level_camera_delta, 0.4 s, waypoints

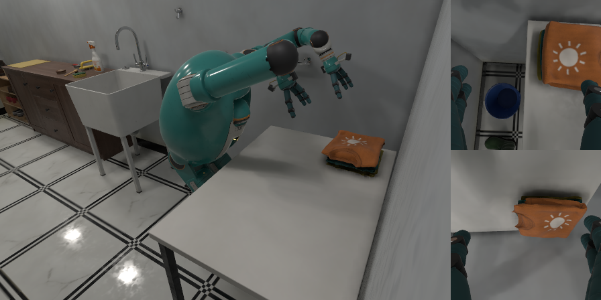R 264 410 1012, 45 85 -30, 54 1 84, 126, tips 0 -75 146, 12 74 146, -12 74 146. L 478 396 1141, 45 84 -30, -56 0 -83, 126, tips 0 75 146, 12 -74 147, -12 -74 147. Base. Camera 1408, -3 50 87, 100 6 0

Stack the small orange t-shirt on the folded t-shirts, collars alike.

done
